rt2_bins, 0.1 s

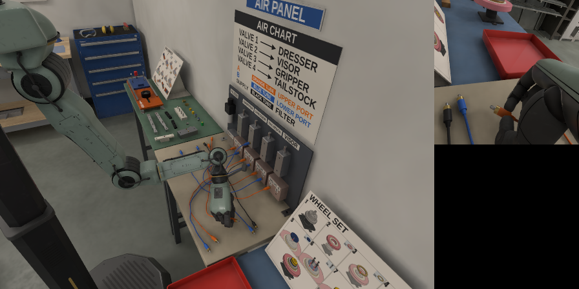R 400 -424 33, 13 -29 -95, -89 -45 1, 0, tips 21 41 128, 25 68 131, 8 53 77, -13 51 69. Base. Camera -123 -789 889, 61 52 -60, 65 -76 1

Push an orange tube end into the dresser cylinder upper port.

0 131 140 136 125 129 136 255 129 129 128 128 127 128 128 128 128 128 128 127 128 128 128
